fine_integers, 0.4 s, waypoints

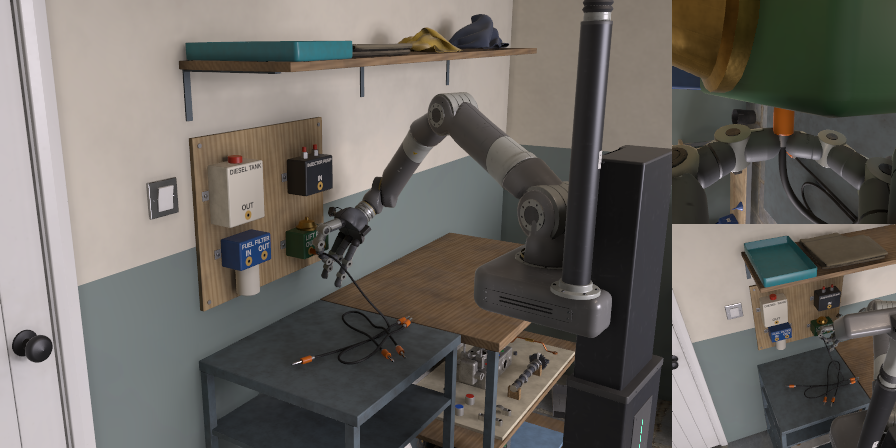R 734 3 1004, 23 81 -55, 6 -57 -82, 2, tips 0 -15 157, 30 107 171, 0 10 159, -30 107 171. Camera -530 1396 1600, 63 -73 -26, -76 -65 -1
73436,294,100391,-21623,683,-2818,158,0,-1455,15686,3034,10668,17118,0,1033,15909,-3034,10668,17119

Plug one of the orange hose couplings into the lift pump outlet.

73242,282,100475,-21623,697,-2808,0,0,407,14471,3034,10812,17048,0,-1951,13688,-3034,10810,17049
